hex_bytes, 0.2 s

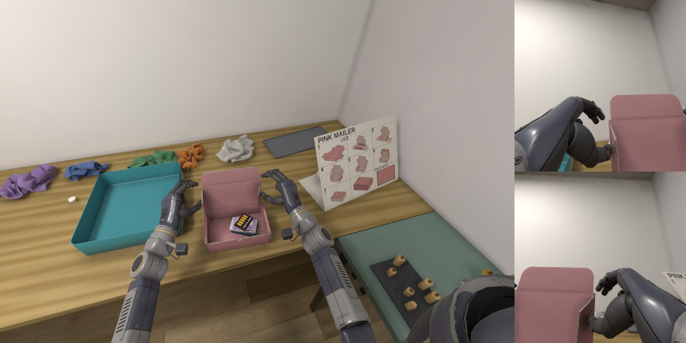R 25 519 480, -72 34 61, 13 -80 59, 46, tips 14 16 124, 24 78 125, 6 78 125, -10 40 66, -21 39 60. L -196 522 442, 48 36 80, 31 78 -54, 46, tips 14 -17 124, 24 -78 126, 6 -78 125, -10 -40 66, -22 -39 59. Base. Head -10 43. Camera 697, 0 69 73, 100 0 0

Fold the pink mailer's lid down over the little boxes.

7DB81282A9458958C18118008008008008008008008008008008008008008008007DE7F882F6A988671381281181280B800800800800800800800800800800800800800800800800800
